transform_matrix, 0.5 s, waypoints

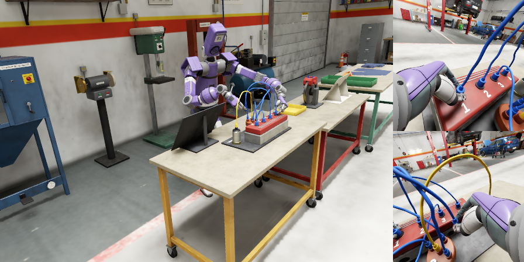R 600 -89 207, 30 61 -74, 90 -44 -1, 1, tips 14 35 124, 19 58 125, 6 44 67, -10 38 58. L 671 161 144, 0 -70 -72, -100 -1 0, 7, tips 18 -31 124, 16 -61 125, 7 -45 63, -10 -38 59. Base. Camera 2104 -1341 791, -82 46 -35, 51 86 -7
right matrix: 0.330 0.896 0.296 0.600 0.657 -0.443 0.610 -0.089 0.678 -0.007 -0.735 0.207; gripper: 0.001; thumb: 0.014 0.035 0.124; index: 0.019 0.058 0.125; middle: 0.006 0.044 0.067; ring: -0.010 0.038 0.058
left matrix: 0.009 -1.000 0.004 0.671 -0.715 -0.009 -0.699 0.161 0.699 0.004 -0.715 0.144; gripper: 0.007; thumb: 0.018 -0.031 0.124; index: 0.016 -0.061 0.125; middle: 0.007 -0.045 0.063; ring: -0.010 -0.038 0.059
base: 0.000 0.000 0.000

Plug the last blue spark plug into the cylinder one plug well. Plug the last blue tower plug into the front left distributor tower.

right matrix: 0.330 0.896 0.296 0.601 0.657 -0.443 0.610 -0.089 0.678 -0.006 -0.735 0.208; gripper: 0.000; thumb: 0.018 0.054 0.117; index: 0.020 0.039 0.117
left matrix: 0.013 -1.000 -0.005 0.669 -0.721 -0.006 -0.693 0.160 0.693 0.013 -0.721 0.135; gripper: 0.000; thumb: 0.017 -0.053 0.116; index: 0.019 -0.042 0.117
